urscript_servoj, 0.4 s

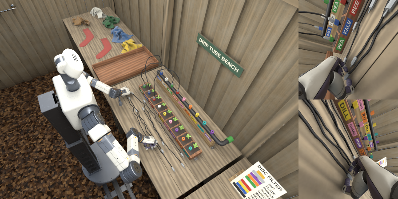R joints 24 61 -78 121 -9 -85 74, 380 -334 819, 1 -48 -88, 100 -8 5, 11, tips 17 29 106, 17 66 108, 6 43 74, -10 41 66, -21 39 60. L joints 10 40 -57 117 -18 -86 50, 418 232 819, 8 46 -88, -100 6 -6, 11, tips 17 -29 106, 17 -66 108, 7 -43 74, -10 -40 66, -21 -39 60. Torso joints 787. Base. Camera 92 -845 2204, 28 53 -80, 88 -48 -1
servoj([0.4186, 1.0605, -1.3540, 2.1177, -0.1605, -1.4781, 1.2930]) # right
rq_move(226) # right
set_thumb([0.017, 0.029, 0.106]) # right
set_index([0.017, 0.066, 0.108]) # right
set_middle([0.006, 0.043, 0.074]) # right
set_ring([-0.010, 0.041, 0.066]) # right
set_little([-0.021, 0.039, 0.060]) # right
servoj([0.1800, 0.7019, -0.9862, 2.0453, -0.3100, -1.4950, 0.8761]) # left
rq_move(226) # left
set_thumb([0.017, -0.029, 0.106]) # left
set_index([0.017, -0.066, 0.108]) # left
set_middle([0.007, -0.043, 0.074]) # left
set_ring([-0.010, -0.040, 0.066]) # left
set_little([-0.021, -0.039, 0.060]) # left
set_torso([0.787])
set_base([0.000, 0.000, 0.0000])

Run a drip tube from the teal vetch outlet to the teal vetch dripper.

servoj([0.4183, 1.0617, -1.3541, 2.1152, -0.1602, -1.4744, 1.2932]) # right
rq_move(244) # right
set_thumb([0.018, 0.032, 0.106]) # right
set_index([0.019, 0.058, 0.108]) # right
set_middle([0.006, 0.043, 0.075]) # right
set_ring([-0.010, 0.041, 0.065]) # right
set_little([-0.021, 0.039, 0.059]) # right
servoj([0.1814, 0.7018, -0.9850, 2.0405, -0.3083, -1.4911, 0.8763]) # left
rq_move(246) # left
set_thumb([0.018, -0.033, 0.106]) # left
set_index([0.018, -0.059, 0.108]) # left
set_middle([0.006, -0.043, 0.074]) # left
set_ring([-0.010, -0.041, 0.066]) # left
set_base([0.000, 0.000, 0.0002])
